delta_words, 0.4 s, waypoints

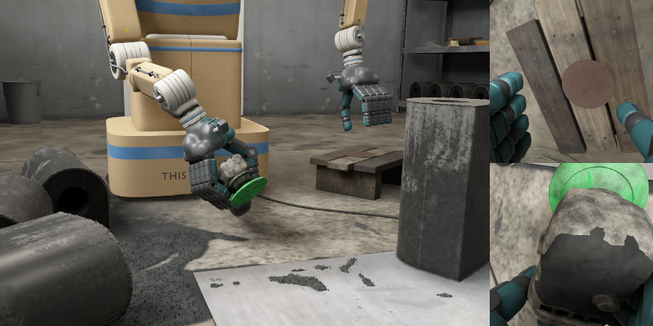R -12 287 1127, 54 84 -3, -72 44 -53, 60, tips 0 -45 179, 43 41 184, 14 41 184, -14 41 184, -43 41 184. L 381 184 1626, 16 97 -18, -50 24 83, 113, tips 0 71 180, 43 -68 183, 14 -68 183, -14 -68 183, -43 -68 183. Camera 408, 0 20 98, 100 -1 0

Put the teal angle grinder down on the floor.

R right 8 down 34 near 24 tipnear 2 ccw 1 tipleft 15 close 14t500524495i500489497m500490497r500489498l500489498 L left 1 up 16 tipnear 6 tipright 5 close 1t500500500i500500500m500500500r500500500l500500500
